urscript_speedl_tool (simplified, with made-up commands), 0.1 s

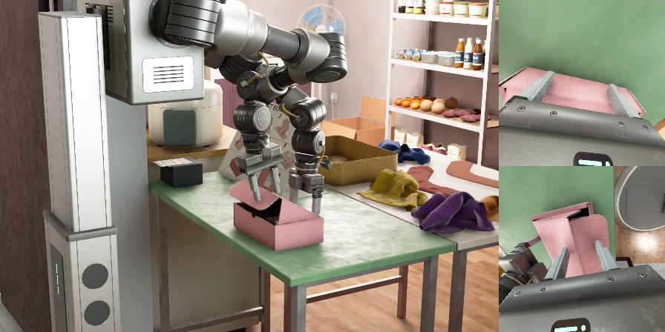R 44 565 1952, 19 98 10, -85 21 -47, 50. L 153 659 2064, -4 100 -2, 48 0 -88, 100. Base. Camera 707, 0 24 97, 100 0 0

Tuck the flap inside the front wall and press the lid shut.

right: speedl(in_tool([-0.001, -0.030, 0.021, 0.17, -0.05, 0.01]), a=5)
right: rq_move(129)
left: speedl(in_tool([0.000, 0.000, 0.000, 0.00, 0.00, 0.00]), a=5)
left: rq_move(23)
set_base([0.000, 0.000, 0.00])
